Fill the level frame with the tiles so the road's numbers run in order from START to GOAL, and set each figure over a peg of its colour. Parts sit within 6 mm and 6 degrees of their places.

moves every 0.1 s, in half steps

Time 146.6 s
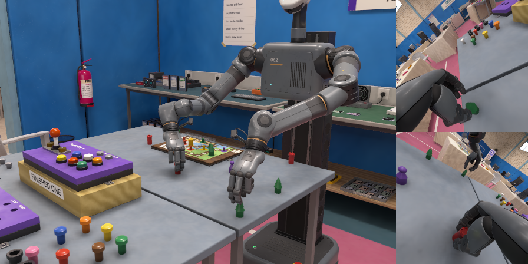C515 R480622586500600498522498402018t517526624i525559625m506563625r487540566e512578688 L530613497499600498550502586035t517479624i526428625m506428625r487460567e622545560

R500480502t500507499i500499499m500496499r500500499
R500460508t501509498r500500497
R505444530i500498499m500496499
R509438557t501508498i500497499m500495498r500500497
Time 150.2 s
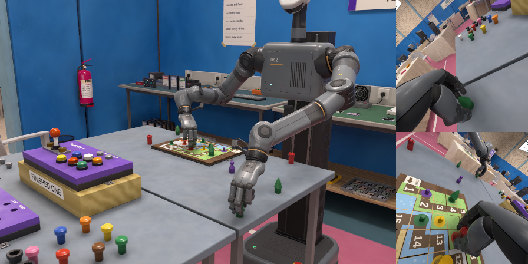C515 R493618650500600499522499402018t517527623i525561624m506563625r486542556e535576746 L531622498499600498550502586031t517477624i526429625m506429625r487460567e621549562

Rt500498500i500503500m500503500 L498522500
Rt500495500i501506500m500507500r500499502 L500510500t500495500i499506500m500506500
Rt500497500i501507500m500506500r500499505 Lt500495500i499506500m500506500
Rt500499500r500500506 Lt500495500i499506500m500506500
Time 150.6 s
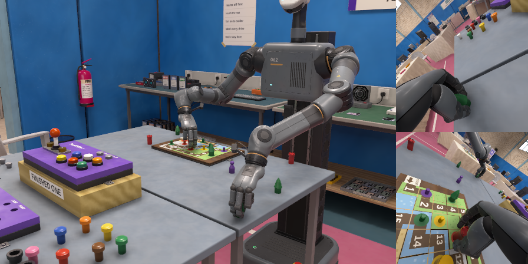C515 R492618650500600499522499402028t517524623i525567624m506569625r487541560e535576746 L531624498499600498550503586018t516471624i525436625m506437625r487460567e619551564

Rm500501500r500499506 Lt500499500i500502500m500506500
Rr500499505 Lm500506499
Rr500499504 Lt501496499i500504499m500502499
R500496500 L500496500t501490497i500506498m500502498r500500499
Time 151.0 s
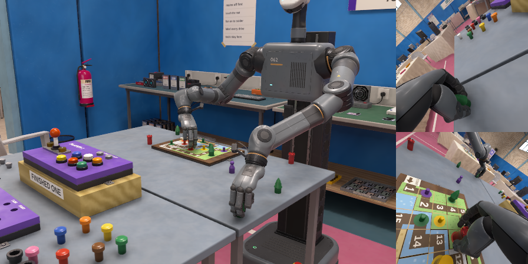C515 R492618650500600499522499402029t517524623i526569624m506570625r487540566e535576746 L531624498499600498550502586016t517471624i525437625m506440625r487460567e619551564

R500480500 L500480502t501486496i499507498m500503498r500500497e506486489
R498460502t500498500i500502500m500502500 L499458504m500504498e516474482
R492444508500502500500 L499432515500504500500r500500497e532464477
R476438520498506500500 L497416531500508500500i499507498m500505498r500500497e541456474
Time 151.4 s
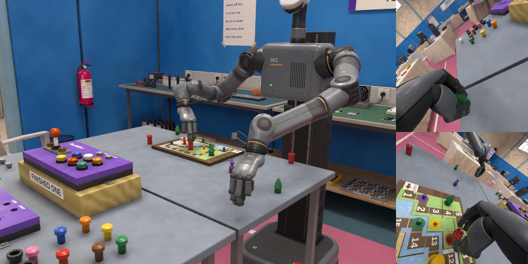C515 R491608651500600499521499402032t517523623i526570624m506571625r487540566e533575747 L530614500498600498552503586014t516469623i525437625m506440625r487460563e624546560

R449460540500514500500 L496418554500514500500t502488497i499508498r500500497e546458476
R427488557500522500500 L493434577500520498500t502487497m500506498r500500497
R416502564500526500500 L490456592500522498500t502485496i499509497r500500497
R414504564500526498500 L488474601502524500500
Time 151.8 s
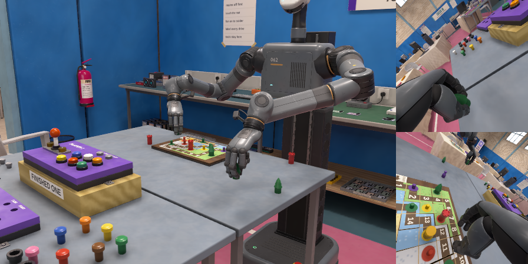C515 R475605663500600498504498400032t517522623i526571624m506571625r487540566e533573749 L529601517498600497563503577014t516469624i525438625m506440625r487459559e633539556

R414502564500526500500 L488490605502526500500m500506497r500499497
R415502562500524502500 L490498605502528500500
R415504562502524500500 L491500607502528500500
R417508561502526500500 L488500605500526498500r500499499e502498500
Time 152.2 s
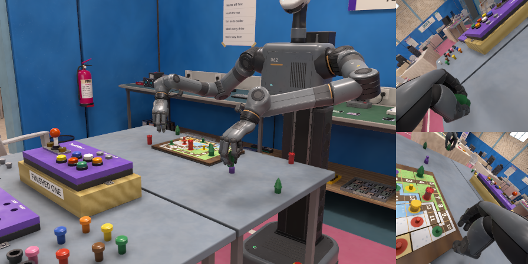C515 R456606677500600498485498401032t517522623i526571624m506571625r487540566e531571749 L526600540498600498578503563014t516469624i525438625m506440624r487459557e637539555

R421514561500524502500 L488502605500526498500e498498500
R426520555500522502500 L489502607502528500500e494502501
R449524536500516500500 L488500605502528500500e488504503
R474524520500508500500 L488500605500526500500e482506504
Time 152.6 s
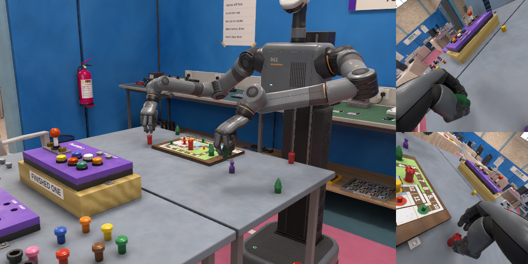C515 R442610687500600498472498404032t517522623i526571624m506571625r487540566e528571747 L524600564498600498589502545014t516469624i525438625m506440624r486458556e636540556

R489516507500504502500 L488500605500526500500e479508505
L490500605502526500500e475506506
R502500500 L491500607502526500500
L490500605500526500500
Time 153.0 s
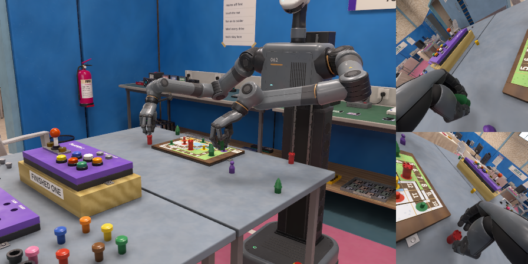C515 R441611687499600498470498404032t517522623i526571624m506571625r487540566e528571746 L522600587498600499596502527014t516469624i525438625m506440624r486458556e630541557

L488500605500526500500
L488500605500526500500
L490500605502526500500
L490500605502528500500e451502519
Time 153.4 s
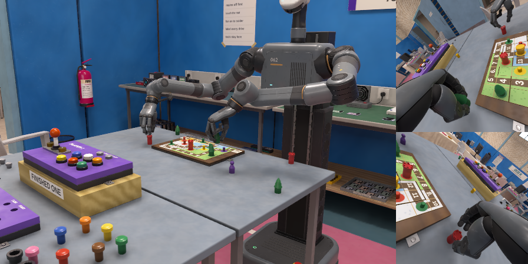C515 R441611687499600498470498404032t517522623i526571624m506571625r487540566e528571747 L519600610498600500600502507014t516469624i525438625m506440624r486458556e621544560

L488500605500528500500e447498522
L488500605500526500500
L490500605500526500500
L490502605500526500500
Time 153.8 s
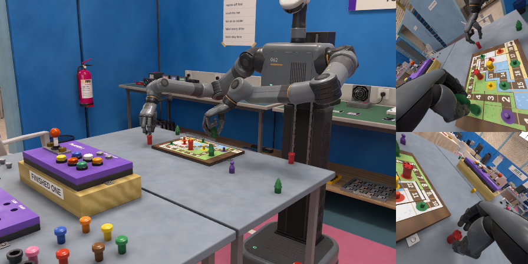C515 R441611687499600498470498404032t517522623i526571624m506571625r487540566e528571747 L517600634498600499599502487014t516469624i525438625m506440624r486458556e609545566

L490508603500526500500
L490518601502524500500
L491534590502522502500
L492546575500518502500e466520542
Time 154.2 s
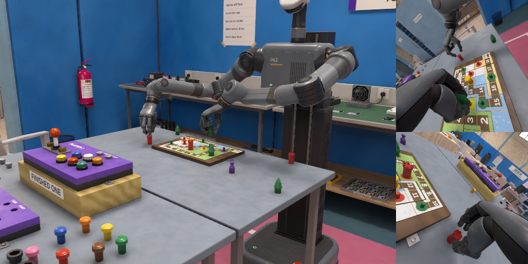C515 R441611687499600498470498404032t517522623i526571624m506571625r487540566e528571747 L515606654498600500595502469014t516469624i525438625m506440624r486458556e598548576

L496546546500512500500
L498538519
L501522504
L502506498500500502500
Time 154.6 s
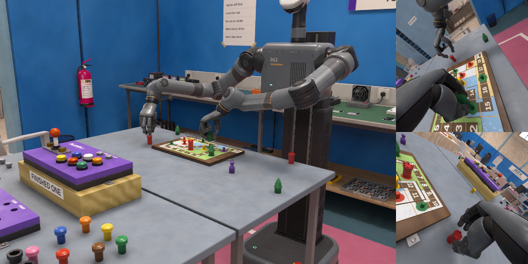C515 R441611687499600498470498404032t517522623i526571624m506571625r487540566e528571746 L514613659498600500594502466014t516469624i525438625m506440624r486458556e595552581

hold
hold
L502508500502500502500
L503516497503500503500
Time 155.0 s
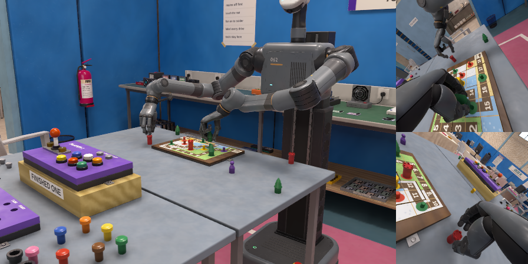C515 R441611687499600498470498404032t517522623i526571624m506571625r487540566e528571746 L514614659497600501594503466014t516469624i525438625m506440624r486458556e596552581

L503516497503500503500
L502514500
L500518500
L500520500
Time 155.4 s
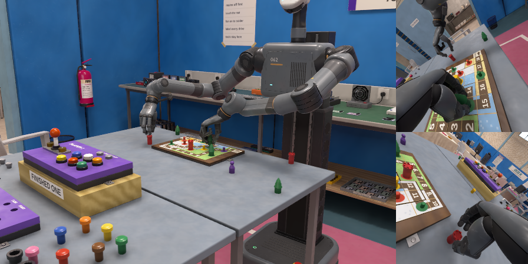C515 R441611687499600498470498404032t517522623i526571624m506571625r487540566e528571746 L515617659496600502594505466014t516469624i525438625m506440624r486458556e598555581

L500520500
L500520500
L500514500
hold
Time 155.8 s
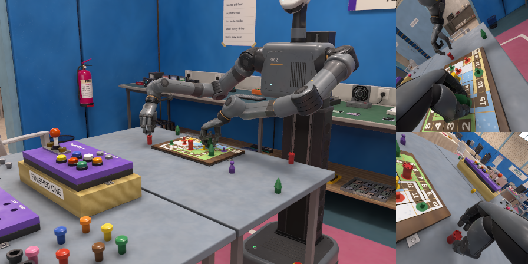C515 R441611687499600498470498404032t517522623i526571624m506571625r487540566e528571746 L514621659495600502594505465013t516469624i525438625m506440624r486458556e598557582

hold
R497512495 Lt502489497i500506498m500504498
R493526489 Lt501496499i500502499m500501499
R494536491 Lt500501500i500499500m500499500
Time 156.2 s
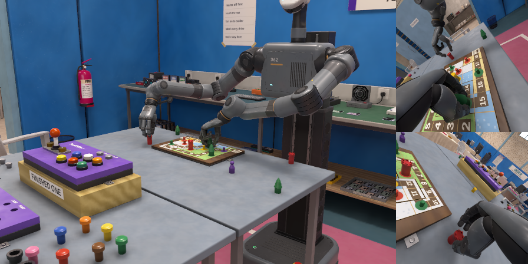C515 R440615686499600498470498404032t517522623i526571624m506571625r487540566e527572745 L514621659495600502594505465015t516470624i525437625m506439624r486458556e598557582

R497538495t500503500i500498500m500497500 Lt500501500i500499500m500499500
R500530498t500505500i500496500m500495500 Lt500502500i500498500m500498500
R502520500m500495500 L502500500t500502500i500498500m500498500
R502510500t500504500i500496500m500495500 Lt500506500i501494500m500493500r500501502
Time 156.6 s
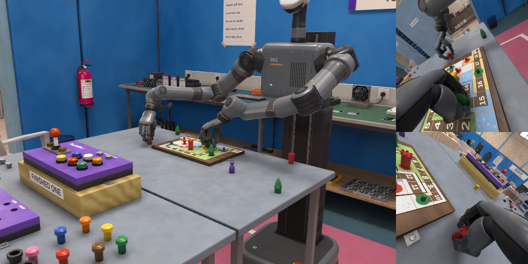C515 R440621686499600498470498405024t517527623i525567624m506567625r487540566e527574744 L515621659496600502594505465020t516472624i525435625m506437624r486458557e598558582

Rt500503500i500496500m500495500 Li501494500m500492500r500501505
Rt500503500i500496500m500495500 Lr500502506
Rt500503500i500496500m500495500 Lr500501506
Rt500499500i500496500m500500499 Lt501500500r500501505
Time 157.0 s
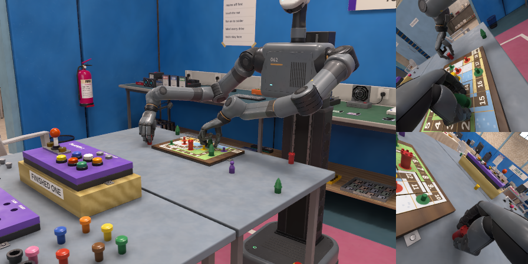C515 R440621686499600498470498405018t517528624i525563624m506562625r487540566e528574744 L515621659496600502594505465031t516477624i526430625m506430624r487460563e598558582

Ri500496500m500501499 Lr500500504
R500496502t500503499i500501500m500498499 L500496500
R502480502t501509498i500499499m500495499r500500499 L500480500
R508460498t501510498r500500497 L500458500i500501500
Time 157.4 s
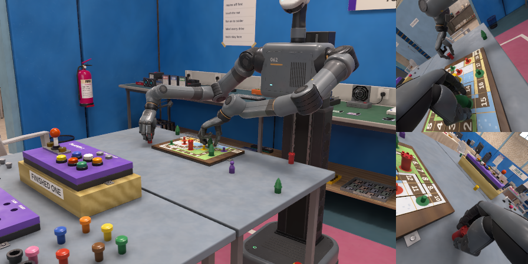C515 R441618686499600498470498404016t517529623i525562624m506562624r487540566e528573744 L514618659496600502594505465031t517477624i526430625m506430624r487460566e598557581

R531442491i500496499m500495499 L503432493500498500500e494460481
R558434483t500508498m500494498r500500497 L506418480500494500500e500452471
R581448478502500500500t500509498r500500497 L517438447500488500500
R595470475t501510498i500495499 L526470412500482498500
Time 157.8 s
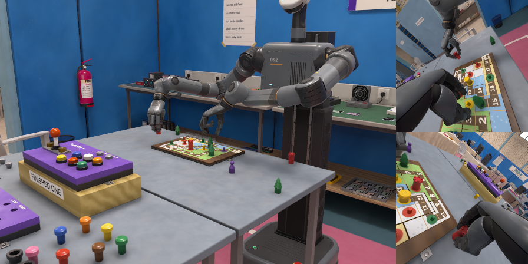C515 R455607682499600499471499404015t517530623i525562624m506562625r487541562e534572750 L517604650495600501596505472030t517477624i526430625m506430624r487460566e600549575

R602486469t501511497m500493497r500500497 L528490395500478498500
R602496469t501512497i500495498 L528496393500478498500
R598506472r500501497 L528500395500478498500e570486454
R590512474 L528500395500478498500e567484461
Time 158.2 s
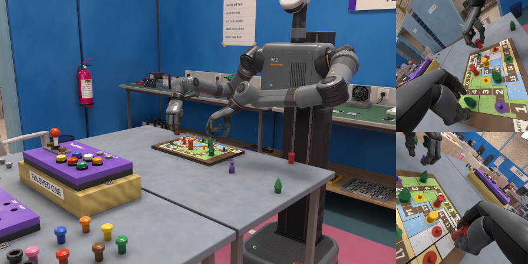C515 R474606676499600499471499404015t517530623i525561624m506561625r487541559e548573756 L522603630496600501599504486030t517477624i526431625m506430624r487460566e615547564

R567516479m500493497r500501498 L528500395498478498500e568486466
R540518487500500500500 L526502396498478500500e566486473
R517512494t500510497i500496499r500501499 L526506396500478500500e565486477
Rt500508498i500497500m500495498r500501499 L526510396500478498500e562488482
